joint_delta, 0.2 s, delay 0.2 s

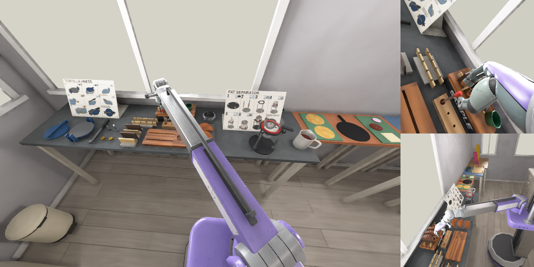R joints -35 98 314 -3 -61 5, 785 521 204, -1 0 -100, 86 50 0, 36, tips 15 23 122, 24 73 123, 7 73 123, -9 32 78, -18 32 70. Torso joints 662. Base. Head 5 48. Camera 35 180 780, 67 6 -74, 9 -100 0

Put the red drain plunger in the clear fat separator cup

R500475496499525501488t500508499i500495500m500494499r500500499l500500501 B500500500
